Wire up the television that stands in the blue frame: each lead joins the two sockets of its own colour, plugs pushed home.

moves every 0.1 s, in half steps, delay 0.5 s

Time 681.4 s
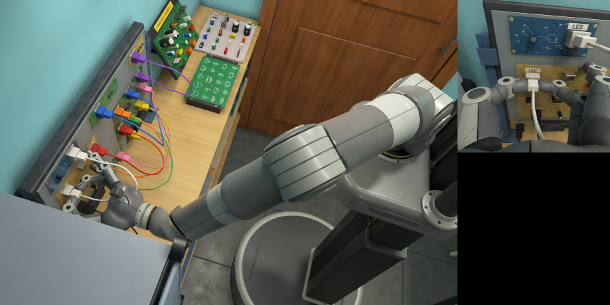C556 R428711354405507531531499595011t500480657i530596676m500515659r470595676e540619326

R499500503
R500500500
hold
hold
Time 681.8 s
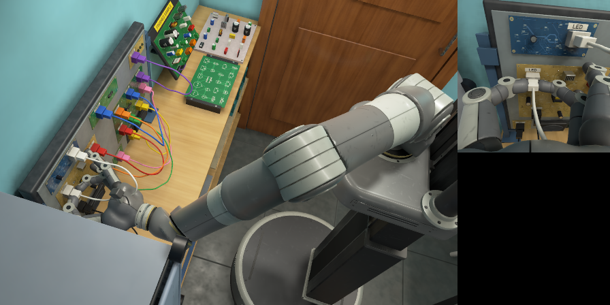C556 R428711354405508531531499595011t500481657i530596676m500515659r470595676e540619325

hold
Rt500520488i500499500m500469479
Rt500510495m500483491
Rt500499500i500501500m500499500
Rt500498500i500501500m500501500
Rt500497500m500502500
Rt500497500m500502500
Rm500502500
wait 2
R503502501
R506506500498500501500i500513493m500501500r500513493
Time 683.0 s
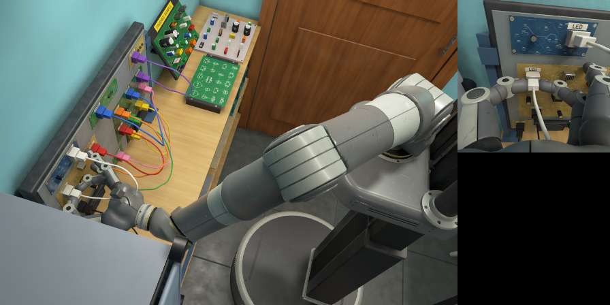C556 R429711354405508532532499595016t500478657i530596676m500517660r470595676e540618325

R515510494497502503500i500518489r500517491
R526514490498504505500i500522486m500501500r500517490
R534516488498502505500i500516489m500501500r500515490
R534518488500502504500i500511492r500513490
R538522486501502504500i500507495r500510492
